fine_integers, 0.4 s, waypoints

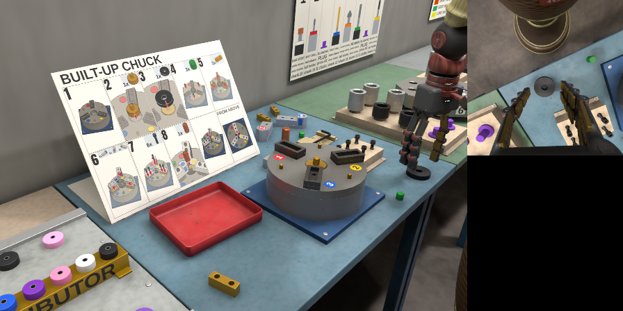R 394 -61 52, 0 1 -100, 17 99 1, 70. Camera -93 780 507, 75 -47 -47, -53 -85 1
39418,-6096,5179,-2669,-31262,-127,6958

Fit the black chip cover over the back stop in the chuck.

39460,-6210,2637,-2810,-31262,-43,6956
